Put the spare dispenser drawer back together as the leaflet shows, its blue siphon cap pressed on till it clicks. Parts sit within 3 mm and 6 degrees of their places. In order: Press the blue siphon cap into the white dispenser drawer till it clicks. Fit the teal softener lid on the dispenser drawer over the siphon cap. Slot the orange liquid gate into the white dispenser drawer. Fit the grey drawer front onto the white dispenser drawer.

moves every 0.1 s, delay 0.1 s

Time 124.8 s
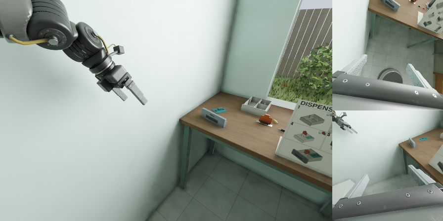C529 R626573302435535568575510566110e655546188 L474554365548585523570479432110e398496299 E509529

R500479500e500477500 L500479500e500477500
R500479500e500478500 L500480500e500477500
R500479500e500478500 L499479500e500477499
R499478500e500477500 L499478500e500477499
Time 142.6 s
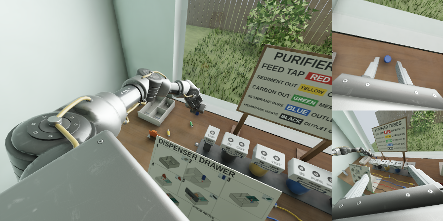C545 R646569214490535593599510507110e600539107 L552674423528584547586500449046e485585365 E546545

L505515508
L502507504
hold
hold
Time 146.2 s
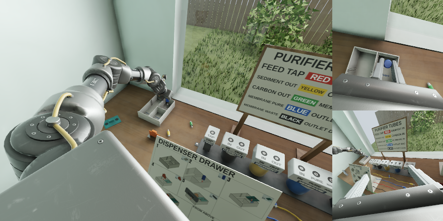C545 R646569214490535593599510507110e600539107 L504663441528584547586500449021e446573371 E546545

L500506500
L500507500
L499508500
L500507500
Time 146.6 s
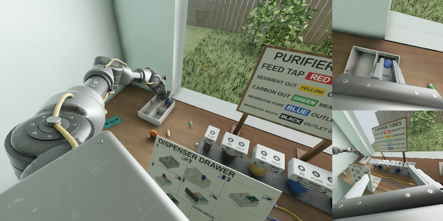C545 R646569214490535593599510507110e600539107 L504665441527584547586500449021e447574371 E546545

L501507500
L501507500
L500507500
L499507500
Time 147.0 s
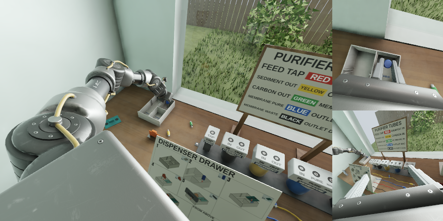C545 R646569214490535593599510507110e600539107 L504667441527584547586500449021e448576371 E546545

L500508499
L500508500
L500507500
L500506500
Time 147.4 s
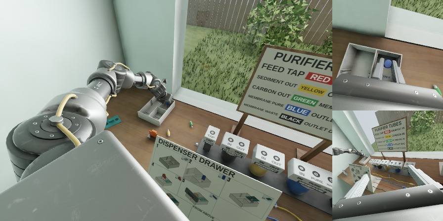C545 R646569214490535593599510507110e600539107 L504670441527584547586500449021e449577370 E546545

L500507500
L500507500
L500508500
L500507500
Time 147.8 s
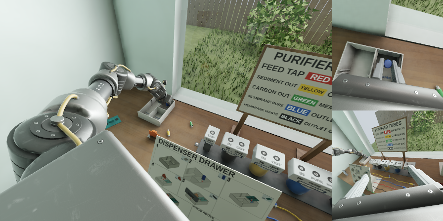C545 R646569214490535593599510507110e600539107 L504672441528584547586500449021e450579370 E546545

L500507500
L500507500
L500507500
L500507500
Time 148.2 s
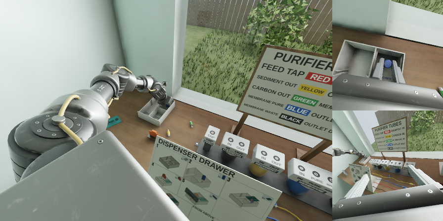C545 R646569214490535593599510507110e600539107 L504675441527584547586500449021e451580370 E546545

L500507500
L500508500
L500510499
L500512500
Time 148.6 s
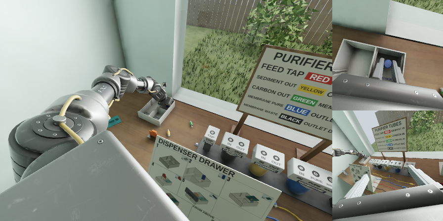C545 R646569214490535593599510507110e600539107 L504676442528583548586500450021e452582370 E546545

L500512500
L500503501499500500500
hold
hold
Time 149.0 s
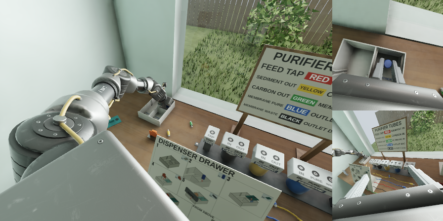C545 R646569214490535593599510507110e600539107 L504676441528583548586500450021e452582370 E546545

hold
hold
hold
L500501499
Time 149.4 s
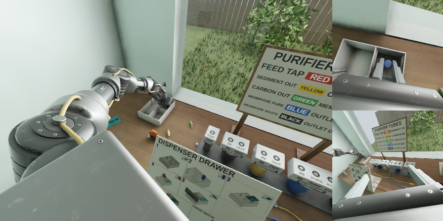C545 R646569214490535593599510507110e600539107 L504676442528583548586500450021e452582370 E546545

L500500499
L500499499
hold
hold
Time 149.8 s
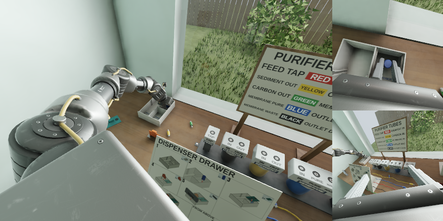C545 R646569214490535593599510507110e600539107 L504675441528584547586500450021e451581369 E546545

hold
hold
L499501500
L499503500500500501510
L500503500500500501509
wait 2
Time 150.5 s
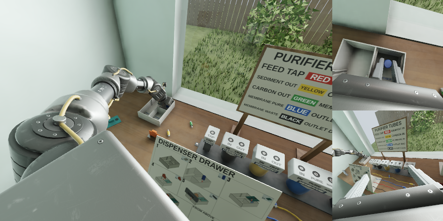C545 R646569214490535593599510507110e600539107 L504676441527584547586500450028e452581369 E546545

L499500500
L499494500
L499484500
L498473499500501500500
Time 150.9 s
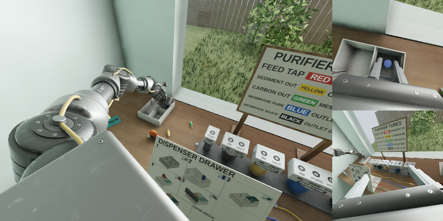C545 R646569214490535593599510507110e600539107 L504675441527584547586500450030e451581369 E546545

L492466496500502500508
L476471490499504500500
L460482484499506500500
L449493481499506500500
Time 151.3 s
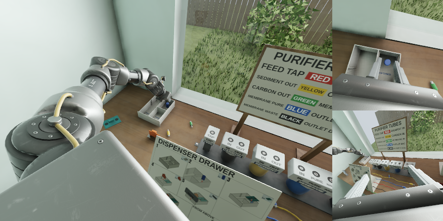C545 R646569214490535593599510507110e600539107 L500663439528584547585500447038e441572370 E546545

L448497480499506500500
L448500480499507500500
L449501479499507500500
L450502479500506500500
